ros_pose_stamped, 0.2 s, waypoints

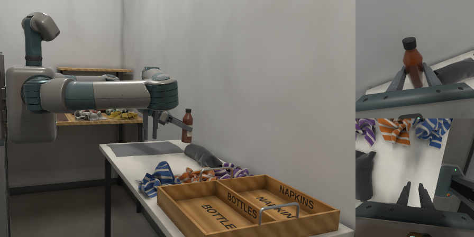R 501 -157 137, 0 0 -100, -100 3 0, 28. L 791 69 120, 87 -24 -43, -27 -96 -1, 54. Base. Camera 32 -1506 445, 40 90 -16, 92 -40 4
right_pose: {position: {x: 0.5010, y: -0.1575, z: 0.1373}, orientation: {x: -0.697, y: 0.717, z: 0.001, w: 0.002}}
right_gripper: {position: 0.0277}
left_pose: {position: {x: 0.7915, y: 0.0692, z: 0.1196}, orientation: {x: 0.839, y: -0.120, z: 0.527, w: 0.069}}
left_gripper: {position: 0.0542}
base: {forward: 0.0000, left: 0.0000, turn_left: 0.000}

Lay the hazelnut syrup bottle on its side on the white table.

right_pose: {position: {x: 0.5008, y: -0.1574, z: 0.1374}, orientation: {x: -0.697, y: 0.717, z: 0.000, w: 0.002}}
left_pose: {position: {x: 0.7786, y: 0.0773, z: 0.1236}, orientation: {x: 0.846, y: -0.149, z: 0.508, w: 0.059}}
left_gripper: {position: 0.0481}
base: {forward: 0.0001, left: 0.0000, turn_left: 0.001}
